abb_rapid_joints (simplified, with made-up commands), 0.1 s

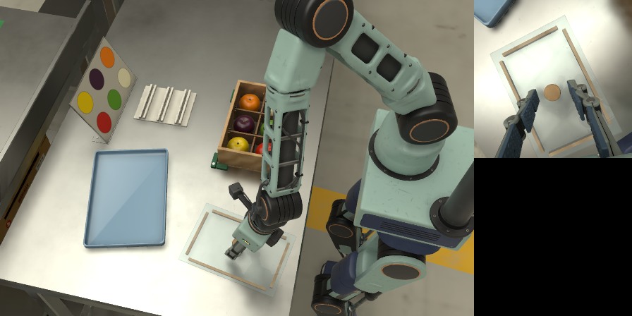R joints -17 38 35 134 -85 37 -37, 332 226 46, 28 -10 -95, -31 -95 1, 53. Torso joints 435. Base. Camera 200 723 1174, 15 -53 -84, -96 -27 0
MoveAbsJ [-16.9,38.4,35.0,133.9,-84.8,36.6,-37.3], v10, fine, tool0;
g_MoveTo 53.1;
Set_torso [434.9];
Set_base [0.0,0.0,0.0];

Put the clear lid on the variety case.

MoveAbsJ [-17.3,39.5,34.1,133.7,-86.8,36.3,-35.8], v80, fine, tool0;
Set_base [-0.1,-0.1,0.0];
